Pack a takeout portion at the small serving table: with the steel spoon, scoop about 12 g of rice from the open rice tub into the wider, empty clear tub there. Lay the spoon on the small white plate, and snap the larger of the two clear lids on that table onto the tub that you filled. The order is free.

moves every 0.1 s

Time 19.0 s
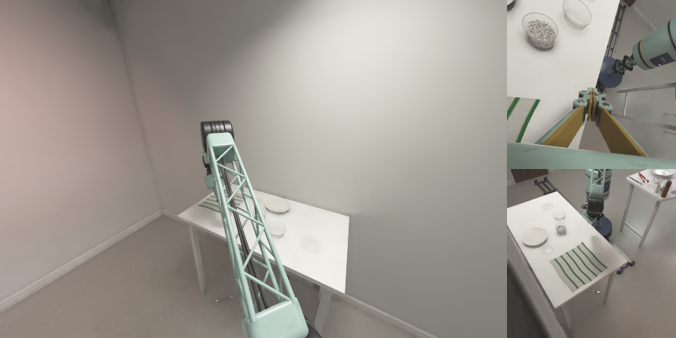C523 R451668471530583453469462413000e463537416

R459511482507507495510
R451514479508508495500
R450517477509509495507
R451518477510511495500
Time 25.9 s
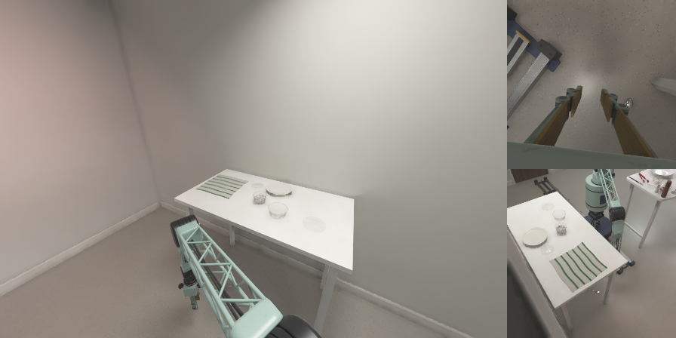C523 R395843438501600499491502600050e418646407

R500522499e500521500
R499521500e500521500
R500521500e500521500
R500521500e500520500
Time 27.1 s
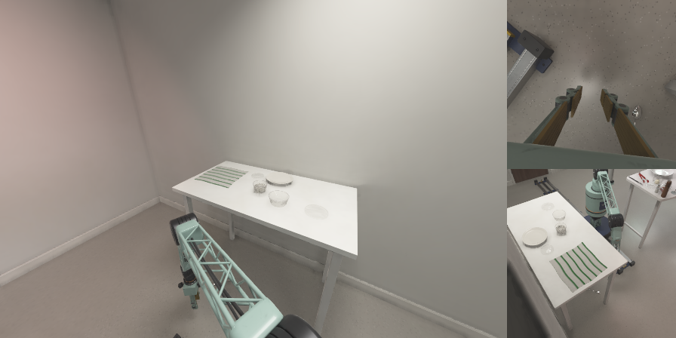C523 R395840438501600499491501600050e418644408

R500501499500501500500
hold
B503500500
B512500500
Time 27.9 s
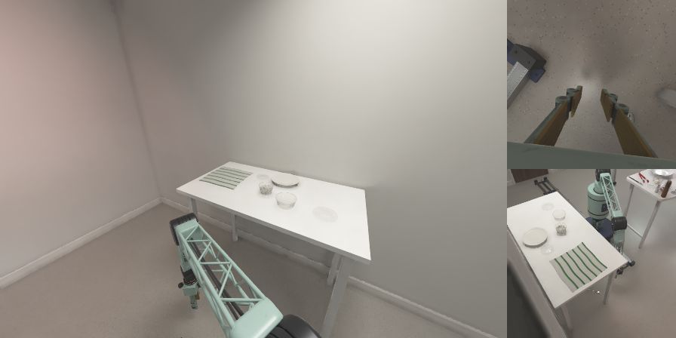C523 R396841438501600498492502600050e419645407

R500500500
hold
hold
hold
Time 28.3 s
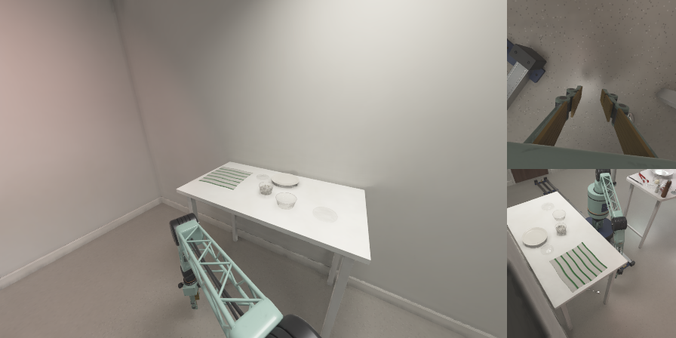C523 R395841438501600499492501600050e418645407

hold
R504502505
R509504512500499500500
R517508523500498500500
R524511531500498500500
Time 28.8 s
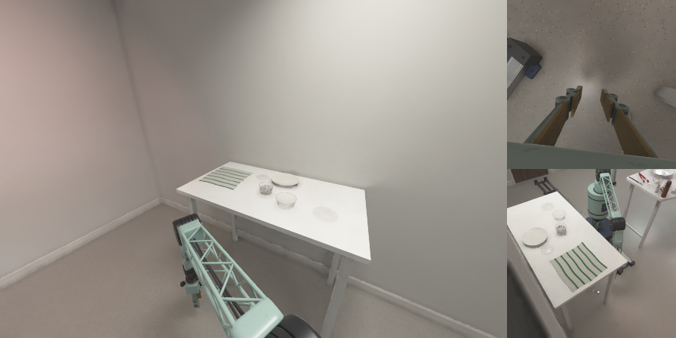C523 R399842443502600499490502600050e422647410

R528513537500497501500
R530513540501497501497
R531513540502497501500
R532512539
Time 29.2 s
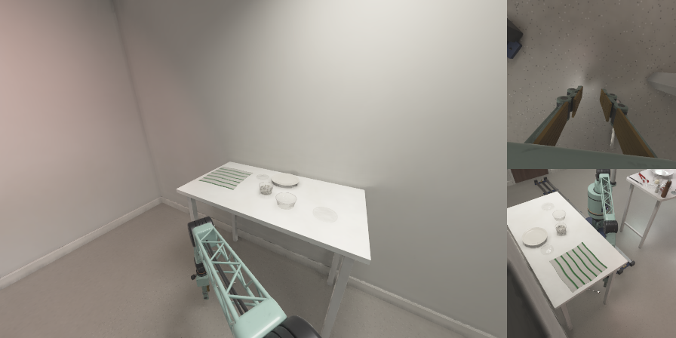C523 R409847456501600498486503599047e436657416

R533511536502498500500
R534510533502497500500
R534508529502497500500
R535507528502498500500
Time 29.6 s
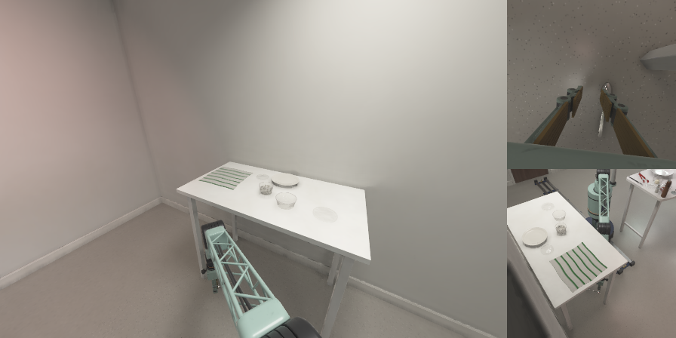C523 R424851472501600498482502598047e449665420

R535506528502498500500
R535507527502498500500
R532506526502498500500
R530506522502498500500
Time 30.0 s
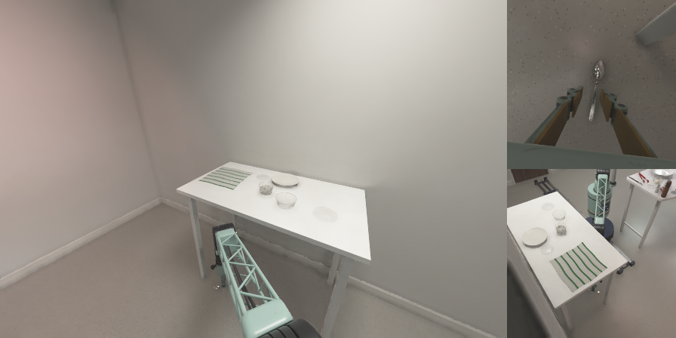C523 R438854483500600498479502598047e462672422

R522505517502498500500
R514502511
R507502505
R503501503
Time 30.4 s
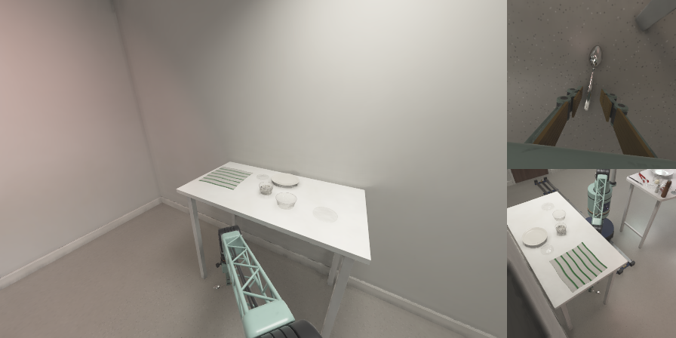C523 R445855488499600499478501597047e467675423

hold
hold
hold
R507503500500501500495
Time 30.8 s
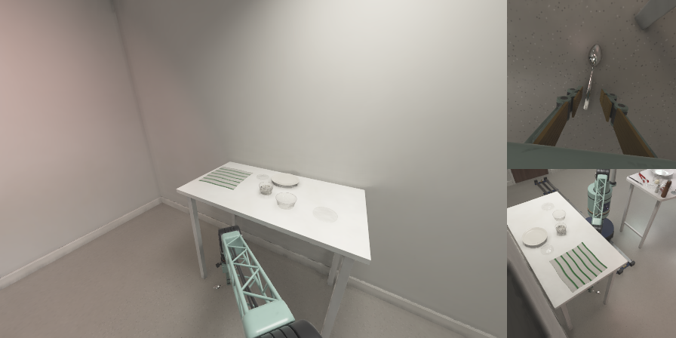C523 R445855489500600500478500597047e467675423

R515505501500502500491
R523509502500503500500
R525511503500503500488
R521513502
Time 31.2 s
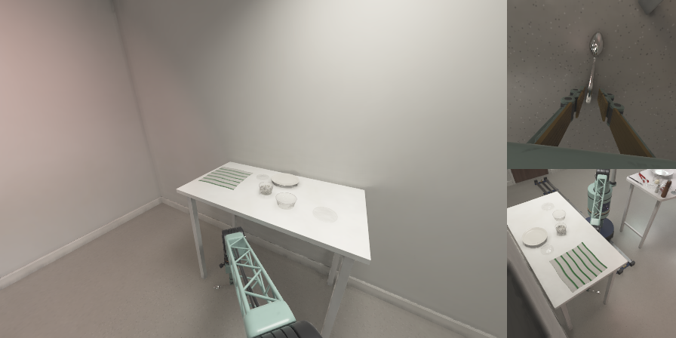C523 R453858489500600500481500598035e473679423

R513513501
R506511500
R504508501
hold
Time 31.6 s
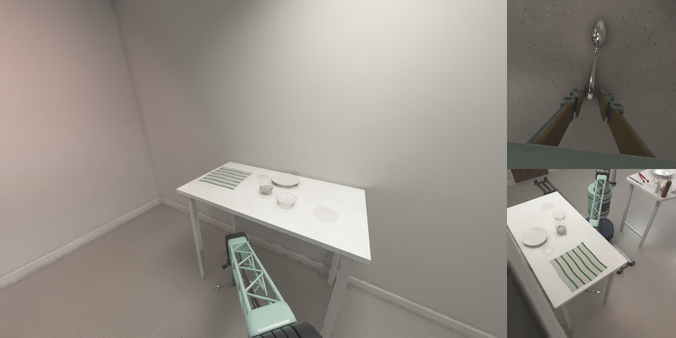C523 R457862490500600499482501598035e476685421

hold
hold
R500500500501500500465
hold
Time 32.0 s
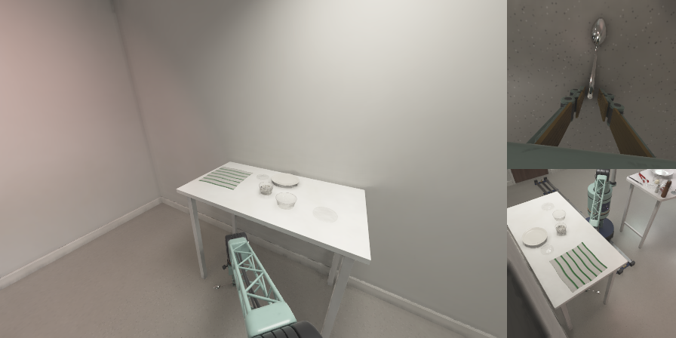C523 R457863490500600500482500598035e476684421

hold
hold
hold
hold
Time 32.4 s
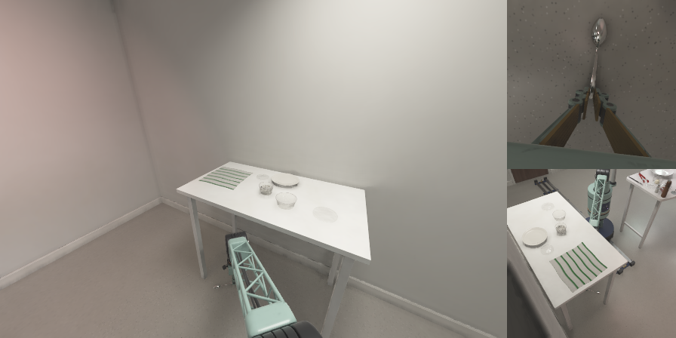C523 R457863490500600500481500598011e476684421

hold
hold
R495495500
R489490499500498500500
R478484495499494500500
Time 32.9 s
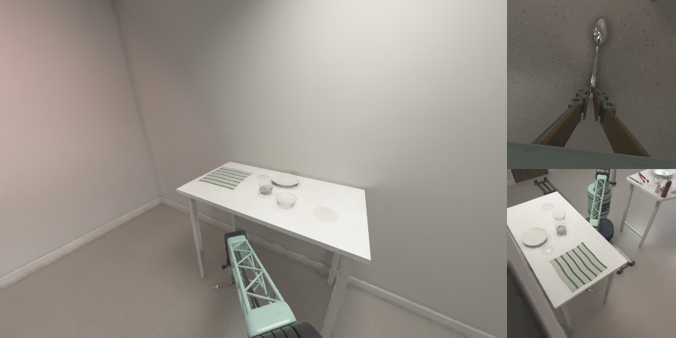C523 R456862490500600501481499598011e474681422

R468482489498490500500
R461483484498486499500
R461488481498483499500
R463492479498481500500
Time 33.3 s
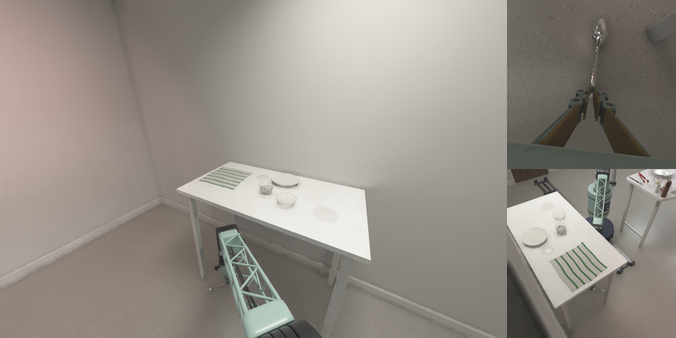C523 R441855484501600500463500593011e463672422

R465493479498480501500
R467492480498480501500
R469493480498481500500
R468492481499481500500
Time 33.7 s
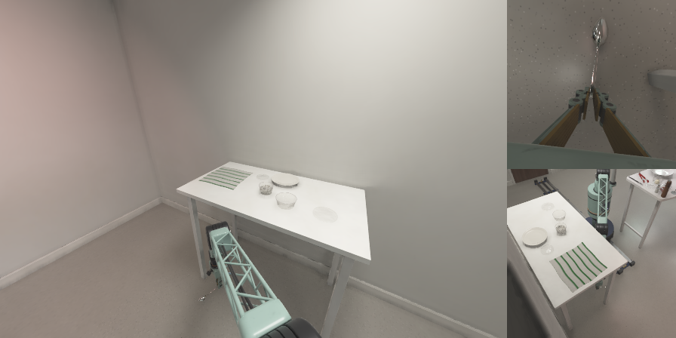C523 R427852475501600499438501578011e451667420

R467491482499481501500
R467489483500481501500
R466488484501481502500
R465486487502481502500
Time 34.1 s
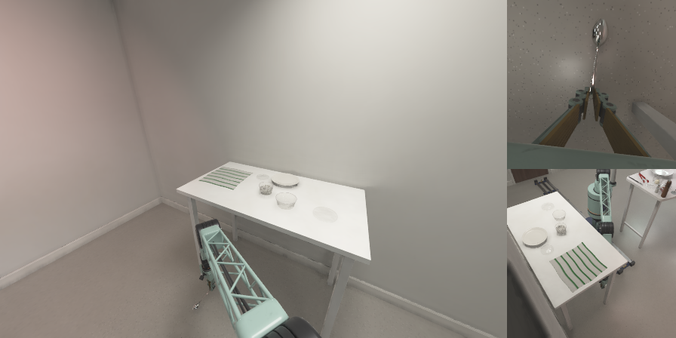C523 R415849469501600500421500561011e440660417

R465486489502481502500
R465485491503481502500
R464484493504481503500
R465484493505482503500
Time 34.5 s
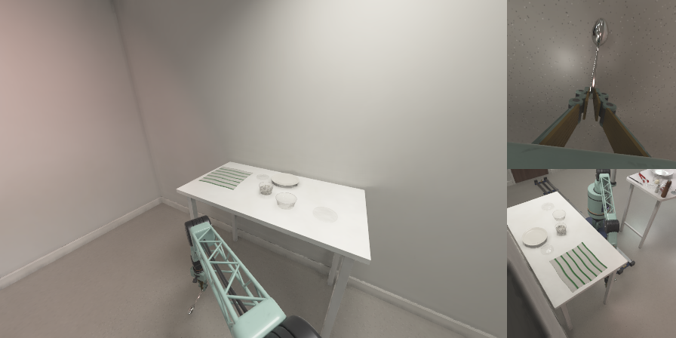C523 R399842464497600506406495534011e430652414

R464483495506482503500
R465481497506482503500
R466480498507482503500
R467478499507483503500
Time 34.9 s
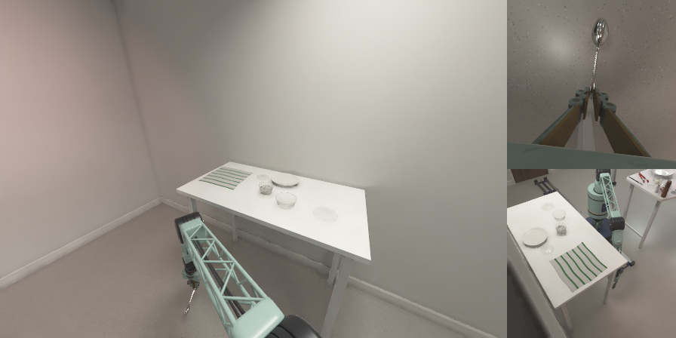C523 R386835462491599513401490511011e421644410

R466478500508483503500
R465476502508483503500
R466475502509483503500
R465473503510484503500
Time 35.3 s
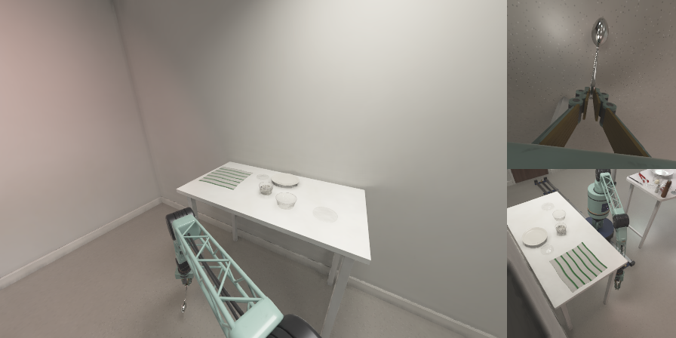C523 R371825463482596523403486481011e415635407

R464472503510484503500
R463471502511484503500
R463468504512484503500
R466467505512485503500
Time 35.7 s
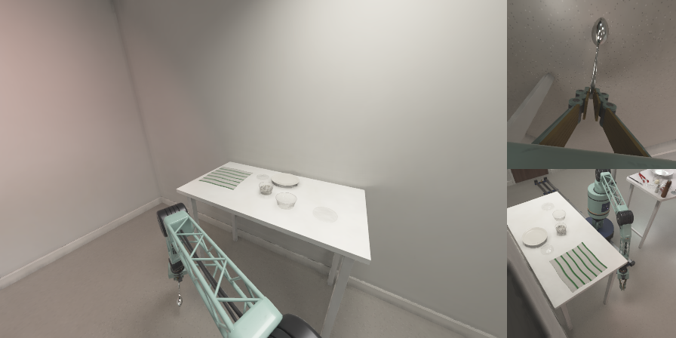C523 R358814464474591531409487460011e408627403

R466465506513486503500
R467464505513486503500
R468463507514486503500
R470461508514487503500
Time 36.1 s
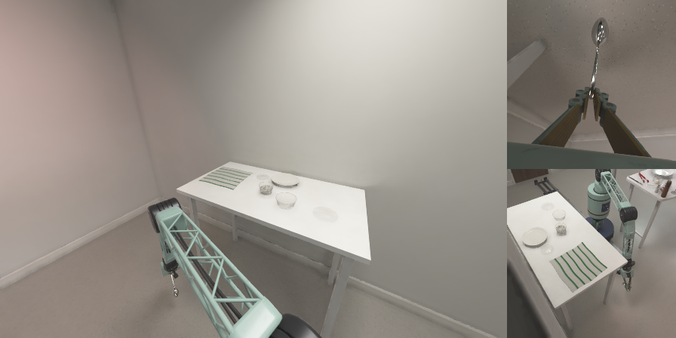C523 R344799467463583541420493441011e404618400

R471460508515487502500
R473457510515488502500
R475457510516488502500
R477454512516489503500
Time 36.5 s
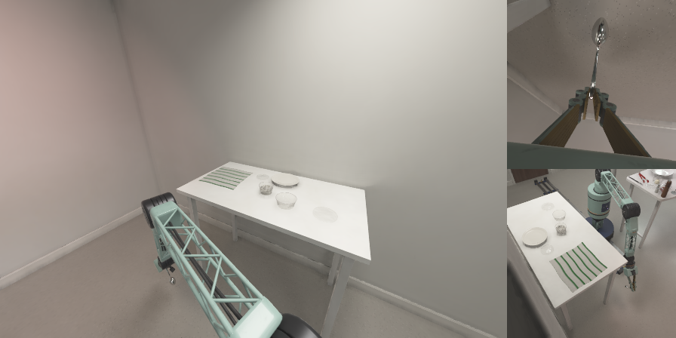C523 R331780471452571551433508426011e401609398

R479454512517490502500
R480452512517490502500
R480451511518491502500
R482450510518492502500
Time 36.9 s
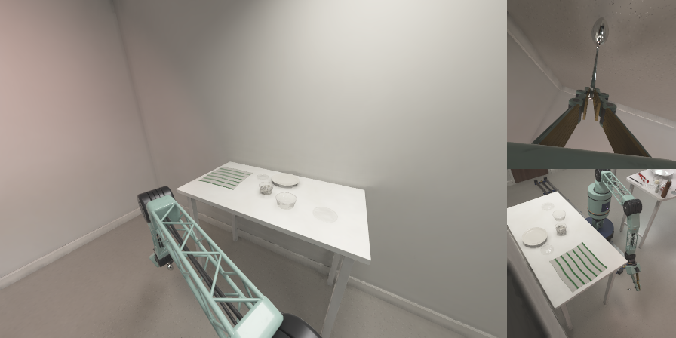C523 R323760475442557558444525421011e400601396

R482448510519492502500
R485448509519493501500
R485447508519494502500
R487446507520494502500
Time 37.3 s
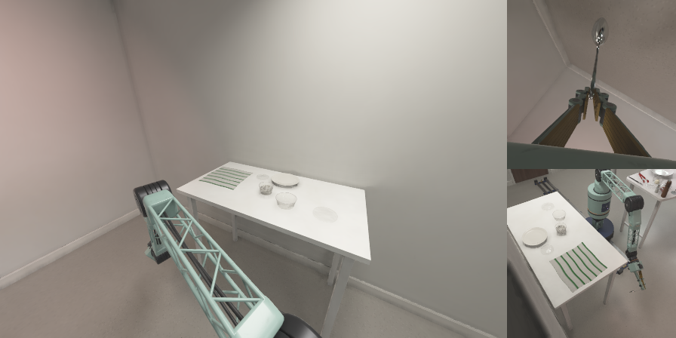C523 R316738479436541565452545424011e400593395

R489446506520495502500
R490444505520495502500
R492444504520496501500
R494444503521497501500
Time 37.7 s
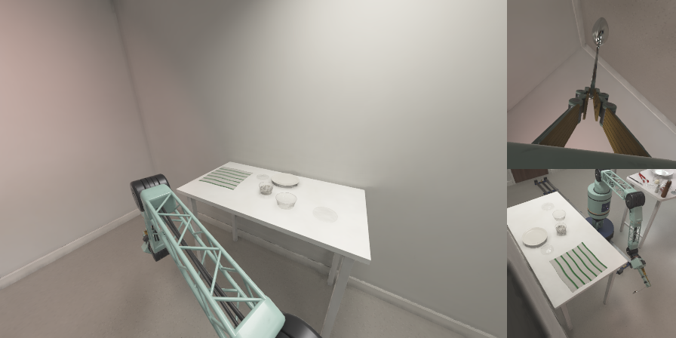C523 R312716480431523568457564436011e400586393

R495444502521498502500
R497444500521499502500
R499444500521499502500
R501443499521500502500
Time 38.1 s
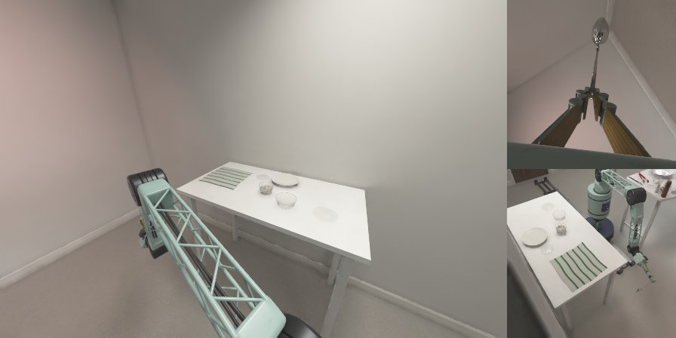C523 R311692480429503570459579455011e400579392

R503445499521500501500
R506444499521501501500
R509444501521502502500
R513445502521502502500
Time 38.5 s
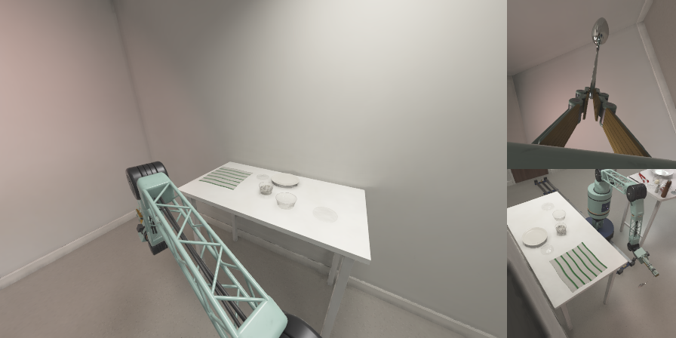C523 R313669479429484569459589478011e402572392

R516446504521503502500
R520447504521504502500
R524450504520504502500
R530452505521505502500
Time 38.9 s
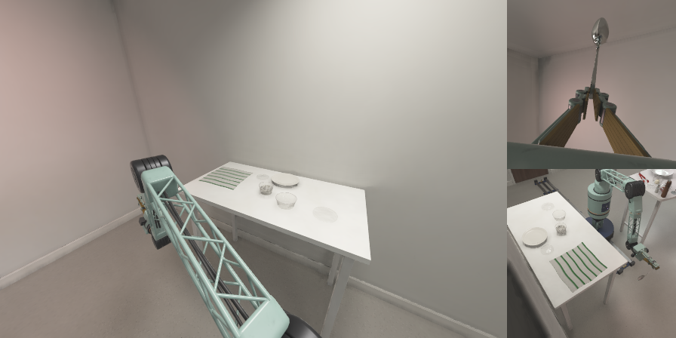C523 R319650480432468566459591502011e407566394

R535458507520506501500
R543470509519508500500
R549482512517509500500
R550494514513508499500
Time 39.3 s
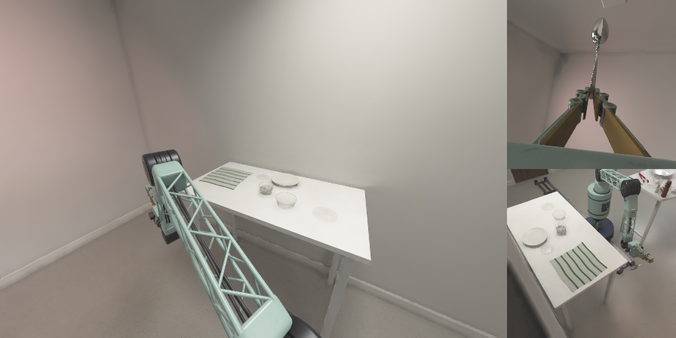C523 R335634483438453563462588528011e415563400

R544503515510507499500
R532509512506505500500
R520510509503504500500
R510506505
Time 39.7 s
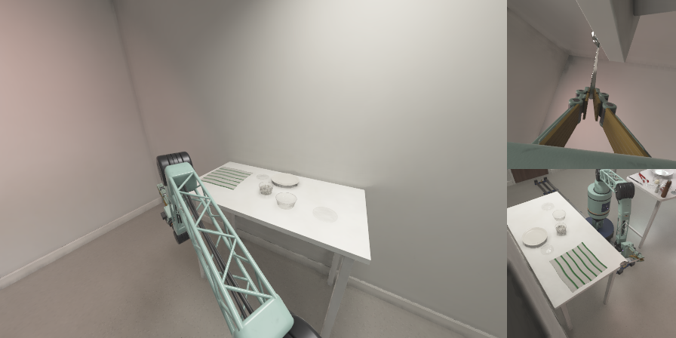C523 R350635487442447562467585541011e421568407

hold
hold
hold
B499500500
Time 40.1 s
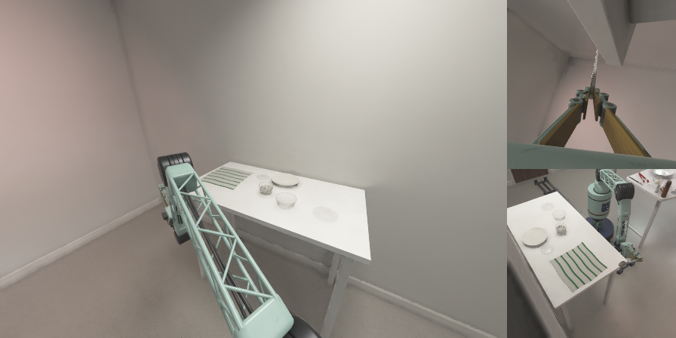C523 R352636488443447563467585542011e421568407

B492500500
B478500500
B463500500
B451500500
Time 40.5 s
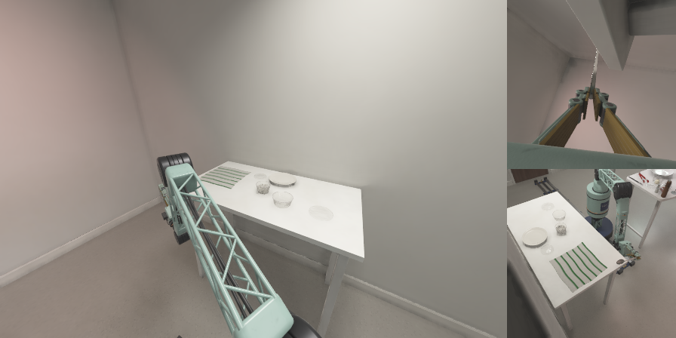C523 R352636488443446563467584542011e423568406

B446500500
B446500500
B452500500
B463500500
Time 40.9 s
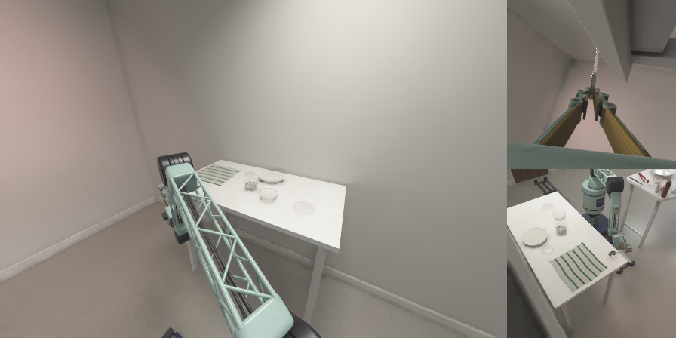C523 R352636488443447563467585542011e421568407

B478500500
hold
hold
hold
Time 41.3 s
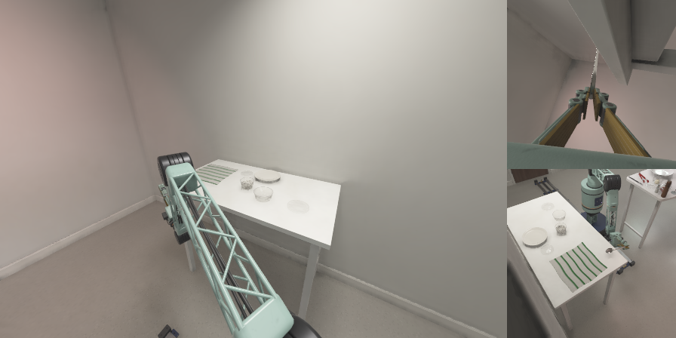C523 R352636488443447563468585542011e421568407

hold
hold
R502502503
R504505508
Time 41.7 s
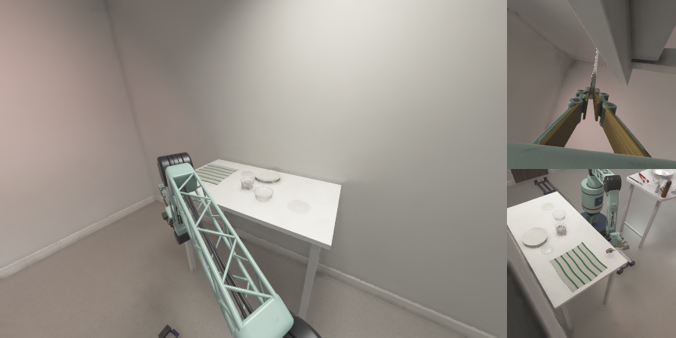C523 R352636489443447563467585542011e421568407

R506510513
R507513515
R506513512500500499500
R504510508
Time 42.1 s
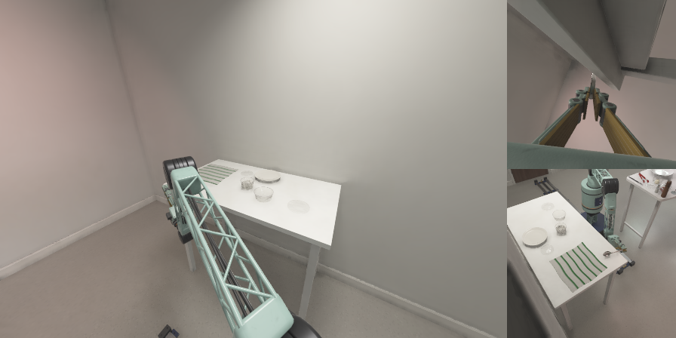C523 R354640494443446562467584542011e424574411

R503507505500500499500
R502506502500500500527
hold
hold
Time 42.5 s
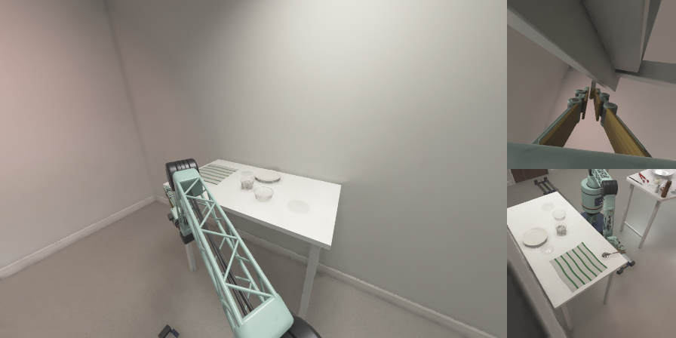C523 R356643495443446562467584543020e425576412

hold
hold
hold
hold
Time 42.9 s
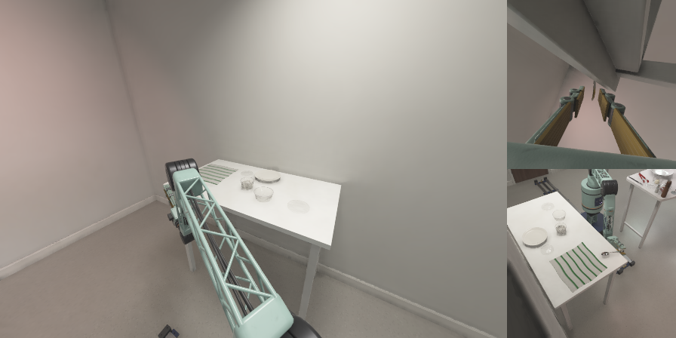C523 R355643495443447562468584543038e425576412

hold
R496502495499500499500
R491504488498500498500
R483504477496500497500
R477504471493501495504
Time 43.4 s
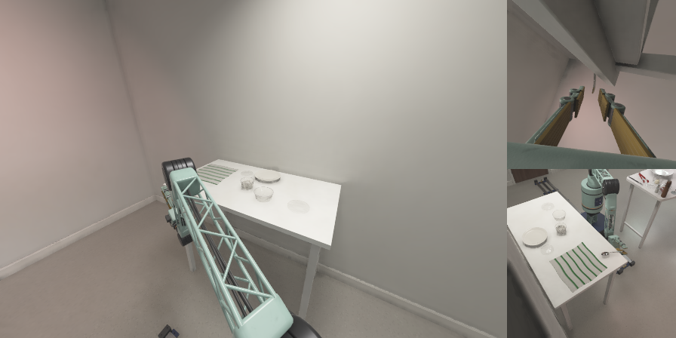C523 R352644490441450564470586540038e422574409

R475501471489501492500
R479497479485501490507
R484494485483500489500
R487494488483500488503
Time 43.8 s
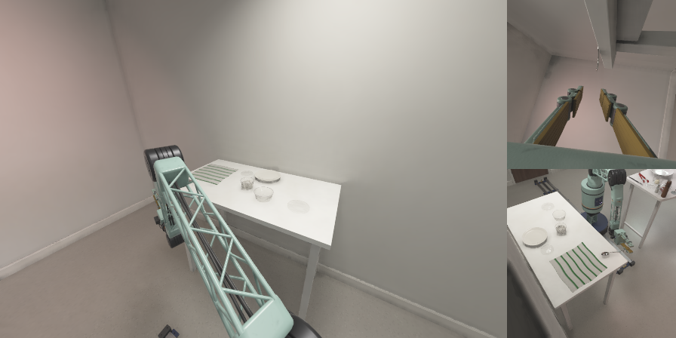C523 R343644481437469571481595524045e416556398

R491494492483500487500
R494492494483500486500
R497491495483500486500
R498490495482499485500
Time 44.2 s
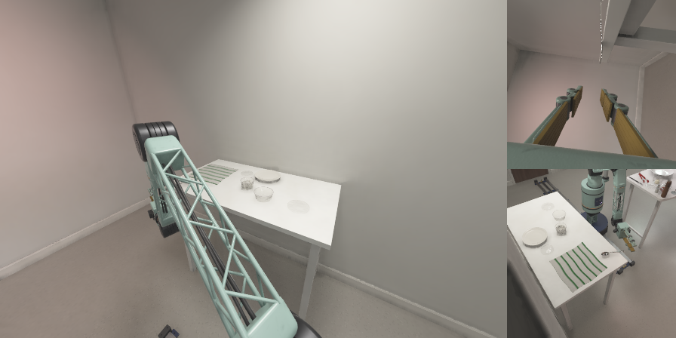C523 R341641478434496575497600503048e420532387

R498489497482499485500
R499487497483500485503
R499488497483500485503
R500486497482500485503
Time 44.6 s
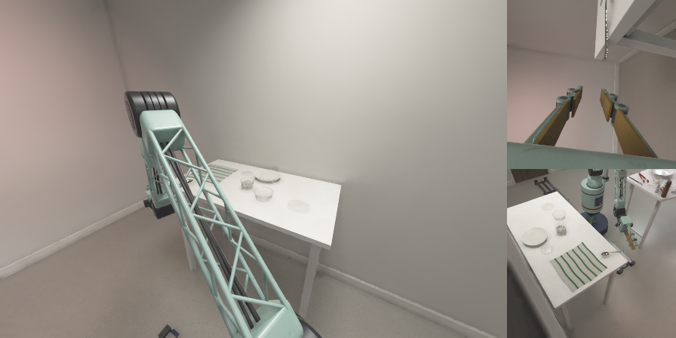C523 R340637477435520573513598485048e429511376

R500485499482499484503
R500485499483499484500
R502487500483500484500
R503487501483500485500
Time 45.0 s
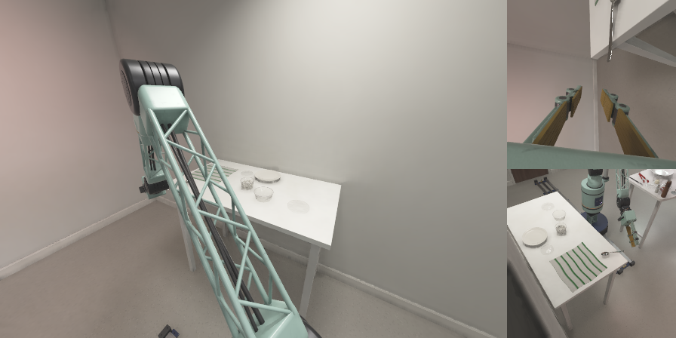C523 R340631477443551564534586462051e438496367

R505487504484500485500
R507488507485499484500
R508489508486499483500
R511489510488499482500
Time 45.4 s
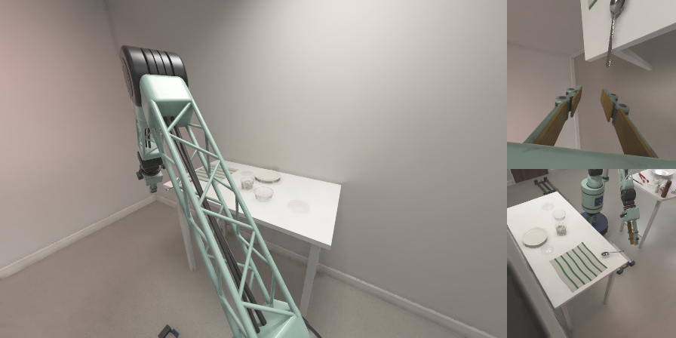C523 R342626479456574551551567447051e441492364

R513491513491499481500
R514492515494499481500
R514493517497500480500
R515495518500501479500
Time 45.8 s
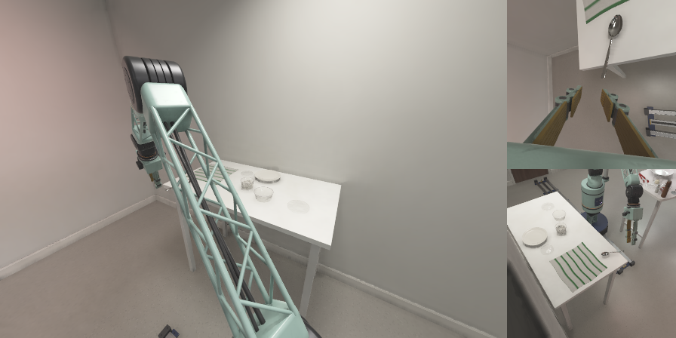C523 R347622484473586543566549442051e438497368

R514497519502502479500
R514498518503503479500
R513500518503504479500
R512502516504505479500
